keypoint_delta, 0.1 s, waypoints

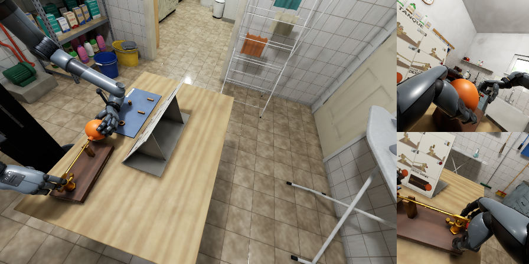R -427 620 221, 7 96 25, 95 1 -30, 32, tips 17 13 124, 26 79 125, 6 44 75, -13 40 67. L -370 614 461, -46 16 -87, -77 40 49, 83, tips 17 1 124, 28 -96 125, 6 -100 124, -17 -95 121. Base. Camera 1510, 10 78 62, 99 -13 0

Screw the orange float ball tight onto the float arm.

R500500499506500501497500503t500500500i500500500m500501499r500501499 L477486504589571481489503507t500491501i500505501m500505500r500501500 B500500500
